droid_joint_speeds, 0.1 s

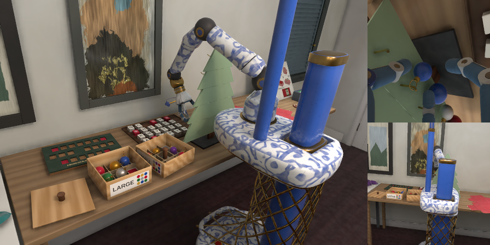R joints -25 53 -16 96 14 64 51, 411 87 124, -51 -10 -86, 58 -77 -25, 52, tips 0 -34 146, 29 17 147, -29 17 146. Torso joints 595. Base. Camera -538 944 707, 69 -59 -43, -63 -78 6

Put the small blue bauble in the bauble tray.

[0.06, -0.01, -0.02, 0.11, -0.06, 0.02, -0.09, 0.63, 0.000, 0.000, 0.000, 0.000, 0.000, 0.000, 0.000, 0.000, 0.000, 0.000, 0.000, 0.000, 0.00]
